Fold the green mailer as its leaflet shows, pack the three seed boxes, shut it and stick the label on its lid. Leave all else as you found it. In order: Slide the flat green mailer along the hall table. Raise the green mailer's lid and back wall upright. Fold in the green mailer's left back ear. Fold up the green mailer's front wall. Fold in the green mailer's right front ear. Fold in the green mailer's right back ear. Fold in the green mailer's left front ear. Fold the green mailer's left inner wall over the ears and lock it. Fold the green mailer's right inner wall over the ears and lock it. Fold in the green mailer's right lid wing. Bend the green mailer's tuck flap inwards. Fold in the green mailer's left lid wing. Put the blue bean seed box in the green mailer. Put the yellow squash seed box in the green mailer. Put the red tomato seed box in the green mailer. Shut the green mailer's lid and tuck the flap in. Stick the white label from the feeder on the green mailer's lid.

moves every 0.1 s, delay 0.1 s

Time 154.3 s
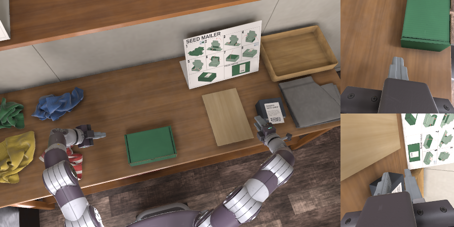C568 R608813368477550584486413548030e595728292 L424805351560575528520520404000e418718286

B475450500
L498500499 B479458500
B485470500
B492483500
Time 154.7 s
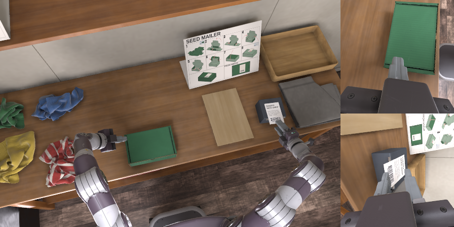C568 R633814363477550583487413548030e617728287 L449805345559575528520520404000e440719281

hold
hold
hold
hold
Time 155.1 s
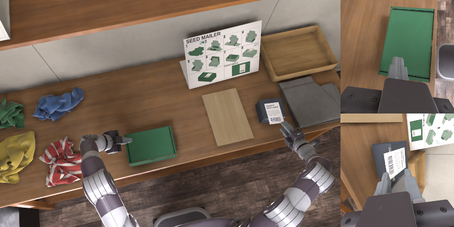C568 R639813361477550583486414548030e621728286 L454805344560575528520520404000e445719280

hold
hold
hold
hold
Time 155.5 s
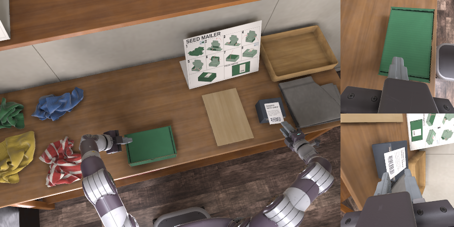C568 R640814361477550583487413548030e622728286 L455805344560575528520520404000e445718280

R498509502510500503500
R499519505520500506500
R500524507524501506500
R499522511523501506500
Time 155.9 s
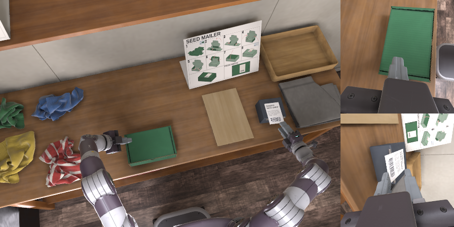C568 R639817363475538589490407536030e624738286 L455805344560575528520520404000e445718280

R495516517516501504500
R492509522509501502500
R493502516
R497500505501501500470
